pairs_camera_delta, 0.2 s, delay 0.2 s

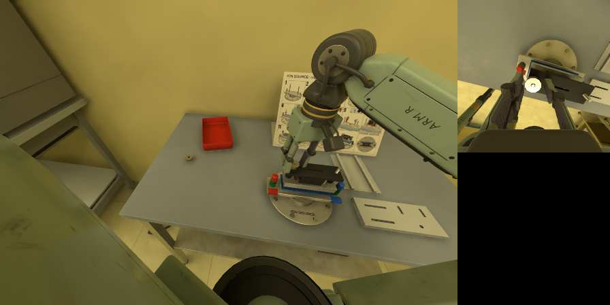R 178 24 421, 0 71 71, 99 -9 9, 38. Base. Head 33 45. Camera 1329, 0 -71 -71

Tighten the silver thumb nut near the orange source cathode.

position x=+0 y=+0 z=+0 rotation rx=+0.0 ry=-3.5 rz=-3.5 | base forward=+0 left=+0 turn_left=+0.0 | head pan=-0.2 tilt=+0.0
